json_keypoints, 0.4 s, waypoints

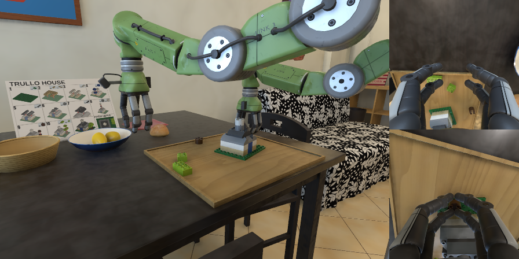R 464 -119 55, 1 0 -100, -97 -26 -1, 0, tips 18 -8 147, 18 9 147, -18 8 146, -18 -8 146. L 478 331 152, 0 0 -100, 100 1 0, 45, tips 19 31 147, 18 -30 147, -18 -30 147, -18 30 147. Base. Camera -137 540 303, 80 -54 -26, -56 -83 -1
{"right": {"points": [463.2, -118.9, 175.0, 474.2, -116.8, 55.1, 454.5, -122.0, 54.9], "thumb": [18.4, -7.7, 147.0], "index": [18.4, 8.6, 146.6], "middle": [-18.4, 7.6, 146.1], "ring": [-18.4, -7.6, 146.2]}, "left": {"points": [477.6, 331.2, 271.5, 510.1, 331.4, 151.5, 445.0, 330.6, 151.6], "thumb": [18.6, 30.6, 146.9], "index": [18.4, -30.5, 146.7], "middle": [-18.4, -30.3, 146.5], "ring": [-18.4, 30.5, 146.6]}, "base": [0.0, 0.0, 0.000]}

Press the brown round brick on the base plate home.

{"right": {"points": [460.0, -119.1, 154.4, 469.6, -117.5, 34.3, 450.2, -122.6, 34.4], "thumb": [18.4, -7.6, 147.0], "index": [18.4, 8.3, 146.5], "middle": [-18.4, 10.0, 148.3], "ring": [-18.4, -9.2, 147.8]}, "left": {"points": [478.1, 331.2, 271.3, 510.6, 331.4, 151.3, 445.5, 330.6, 151.4], "thumb": [18.6, 30.2, 146.8], "index": [18.4, -30.6, 146.6], "middle": [-18.4, -30.4, 146.5], "ring": [-18.4, 30.2, 146.5]}}
